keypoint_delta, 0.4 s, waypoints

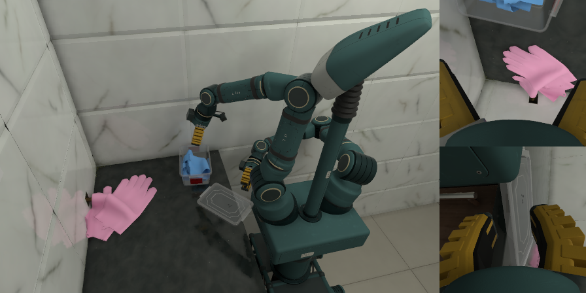R 120 975 887, -38 30 -87, -13 -95 -27, 35. L -93 738 946, -37 93 8, 9 12 -99, 87. Camera 1003, 1 65 76, 100 -1 0

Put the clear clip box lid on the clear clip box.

R487544481509451473521455493 L500500500
